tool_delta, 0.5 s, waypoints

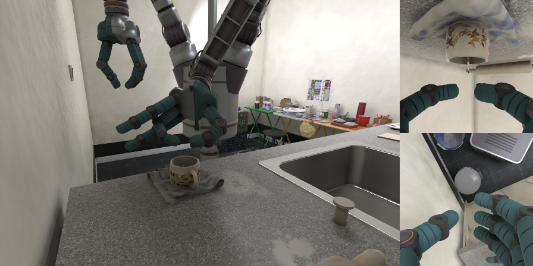R -302 35 855, 0 100 -1, 100 0 2, 28, tips 0 -29 232, 37 27 234, 0 27 234, -37 27 234. L -41 175 499, -14 50 -85, 99 1 -16, 25, tips 0 28 208, 37 -161 210, 0 -25 211, -37 -156 214. Camera 288, 0 28 96, 100 0 0

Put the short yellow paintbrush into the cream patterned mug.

R500500500500500500499t500500500i500500500m500501500r500500501 L454499426500500500499t500500500i500497496m500500500r500489490
